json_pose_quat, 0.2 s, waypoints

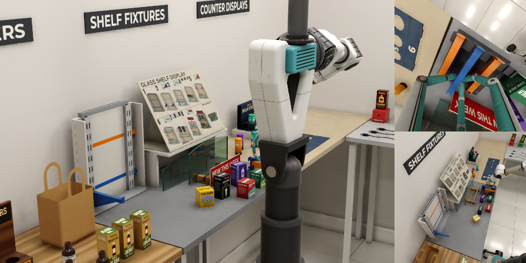R 450 -660 51, 27 1 -96, -7 100 -1, 11, tips 0 -17 199, 6 7 198, -6 7 197. Base. Camera -739 1393 837, 57 -77 -27, -80 -59 -1
{"arm": {"position": [0.450, -0.660, 0.051], "rotation": [0.137, -0.034, 0.990, 0.001], "gripper": 0.011, "thumb": [0.000, -0.017, 0.199], "index": [0.006, 0.007, 0.198], "middle": [-0.006, 0.007, 0.197]}, "base": [0.000, 0.000, 0.000]}

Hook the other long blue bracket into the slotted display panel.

{"arm": {"position": [0.450, -0.660, 0.056], "gripper": 0.000, "thumb": [0.000, -0.006, 0.196], "index": [0.000, 0.000, 0.194], "middle": [0.001, 0.000, 0.194]}}
